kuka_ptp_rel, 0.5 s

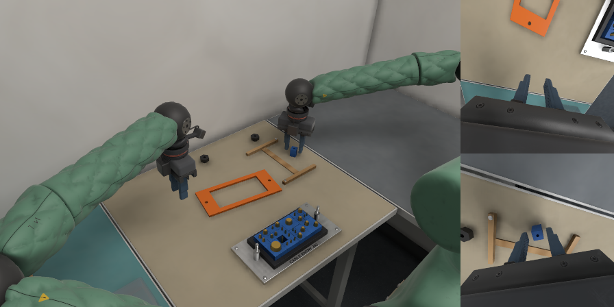R joints 116 52 -118 111 -78 78 -65, 728 -279 836, 0 0 -100, -88 -48 0, 37. L joints 122 49 -110 117 110 -85 -26, 666 194 953, 0 0 -100, -100 0 0, 29. Torso joints 457. Camera -22 534 1653, 64 -47 -61, -60 -80 -1

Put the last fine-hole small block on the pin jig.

R: PTP_REL {A1 0.38, A2 -0.03, A3 0.39, A4 0.17, A5 0.44, A6 0.56, A7 0.20}
R: GRIP(0.0)
